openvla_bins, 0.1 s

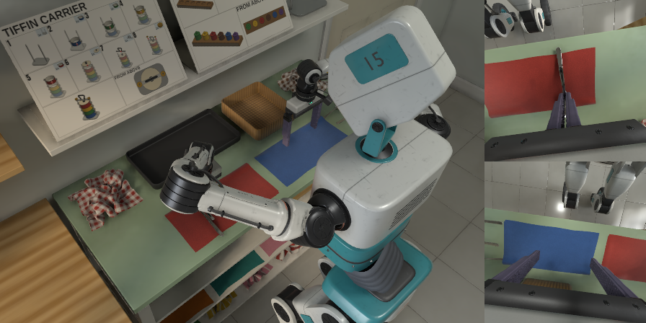R 203 -100 1485, -1 67 74, -76 47 -44, 128. L -139 131 1363, -10 59 80, -75 48 -45, 5. Base. Camera 1942, 0 -67 -74

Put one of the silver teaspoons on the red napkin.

128 128 128 128 128 128 255 128 131 132 128 128 128 9 128 128 128
